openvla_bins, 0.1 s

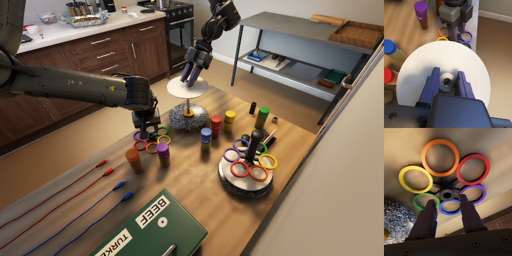R -174 8 744, -7 47 88, -96 19 -18, 40. L -19 -188 720, -45 87 20, -71 -49 50, 29. Base. Camera 579, -1 -71 -70

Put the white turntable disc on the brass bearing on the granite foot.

128 128 128 128 128 128 109 128 138 138 128 128 128 1 128 128 128
